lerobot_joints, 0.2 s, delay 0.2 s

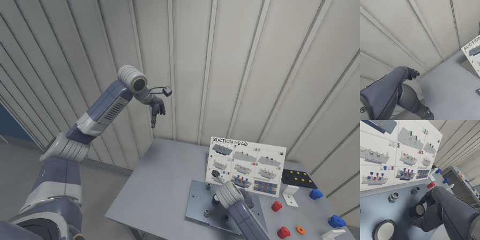R joints 33 24 -72 99 -15 -106 86, 451 -168 117, 0 0 -100, 60 -80 0, 19, tips 16 23 125, 15 69 126, 6 45 63, -10 43 56, -22 42 51. L joints 44 89 -51 87 63 -99 32, 563 242 467, 0 0 -100, -100 0 0, 96, tips 15 12 123, 21 -106 124, 4 -106 125, -13 -107 122, -28 -104 102. Torso joints 735. Base. Camera 121 23 767, 82 21 -54, 25 -97 0
{"right_j1.pos": 32.9, "right_j2.pos": 24.0, "right_j3.pos": -71.8, "right_j4.pos": 98.7, "right_j5.pos": -15.0, "right_j6.pos": -106.2, "right_j7.pos": 86.2, "right_grip.pos": 20, "right_thumb_x.pos": 16.0, "right_thumb_y.pos": 22.9, "right_thumb_z.pos": 124.5, "right_index_x.pos": 14.8, "right_index_y.pos": 69.4, "right_index_z.pos": 125.7, "right_middle_x.pos": 6.4, "right_middle_y.pos": 45.4, "right_middle_z.pos": 62.5, "right_ring_x.pos": -10.4, "right_ring_y.pos": 42.7, "right_ring_z.pos": 56.2, "right_little_x.pos": -22.0, "right_little_y.pos": 41.7, "right_little_z.pos": 51.2, "left_j1.pos": 43.7, "left_j2.pos": 89.0, "left_j3.pos": -51.2, "left_j4.pos": 87.3, "left_j5.pos": 62.6, "left_j6.pos": -98.6, "left_j7.pos": 32.0, "left_grip.pos": 100, "left_thumb_x.pos": 15.1, "left_thumb_y.pos": 12.0, "left_thumb_z.pos": 123.1, "left_index_x.pos": 21.1, "left_index_y.pos": -105.7, "left_index_z.pos": 124.2, "left_middle_x.pos": 4.0, "left_middle_y.pos": -106.2, "left_middle_z.pos": 125.3, "left_ring_x.pos": -12.5, "left_ring_y.pos": -106.9, "left_ring_z.pos": 121.5, "left_little_x.pos": -28.1, "left_little_y.pos": -104.4, "left_little_z.pos": 102.2, "t1.pos": 734.5, "forward.pos": 0.0, "left.pos": 0.0, "turn_left.pos": 0.0}

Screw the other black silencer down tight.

{"right_j1.pos": 57.8, "right_j2.pos": 19.7, "right_j3.pos": -88.5, "right_j4.pos": 107.0, "right_j5.pos": -11.8, "right_j6.pos": -87.6, "right_j7.pos": 58.3, "right_grip.pos": 28, "right_thumb_x.pos": 14.8, "right_thumb_y.pos": 17.5, "right_thumb_z.pos": 124.6, "right_index_x.pos": 14.4, "right_index_y.pos": 74.5, "right_index_z.pos": 125.8, "right_middle_x.pos": 6.4, "right_middle_y.pos": 44.6, "right_middle_z.pos": 63.0, "right_ring_x.pos": -10.4, "right_ring_y.pos": 41.3, "right_ring_z.pos": 56.1, "right_little_x.pos": -21.3, "right_little_y.pos": 40.9, "right_little_z.pos": 50.9, "left_j1.pos": 43.7, "left_j2.pos": 89.1, "left_j3.pos": -51.2, "left_j4.pos": 87.1, "left_j5.pos": 62.6, "left_j6.pos": -98.6, "left_j7.pos": 31.9, "left_grip.pos": 100, "left_thumb_x.pos": 15.1, "left_thumb_y.pos": 12.0, "left_thumb_z.pos": 123.1, "left_index_x.pos": 21.1, "left_index_y.pos": -105.7, "left_index_z.pos": 124.2, "left_middle_x.pos": 4.0, "left_middle_y.pos": -106.2, "left_middle_z.pos": 125.3, "left_ring_x.pos": -12.5, "left_ring_y.pos": -106.9, "left_ring_z.pos": 121.5, "left_little_x.pos": -28.1, "left_little_y.pos": -104.4, "left_little_z.pos": 102.2, "t1.pos": 733.8, "forward.pos": 0.1, "left.pos": -0.2, "turn_left.pos": 0.0}
